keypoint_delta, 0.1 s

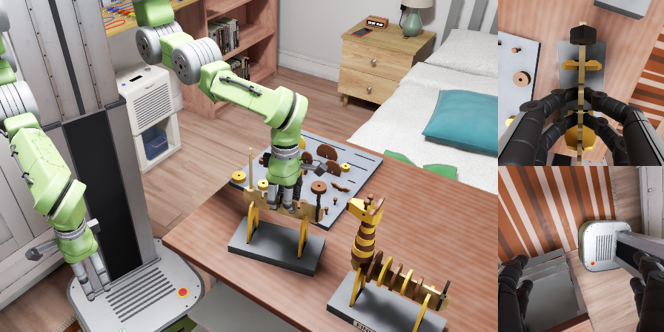R -388 764 627, -14 97 18, -61 -23 76, 126, tips 18 -74 147, 18 74 147, -18 74 147, -18 -74 147. L 66 698 740, 2 100 0, -38 0 -92, 0, tips 18 7 146, 18 -8 146, -18 -8 145, -18 7 145. Base. Camera 855, -2 62 79, 100 3 0

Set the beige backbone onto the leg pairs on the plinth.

R500500500t500500500i500500500m500500500r500500501 L500501500499499495503500504t500476486i500533479m500531480r500469480 B500500500
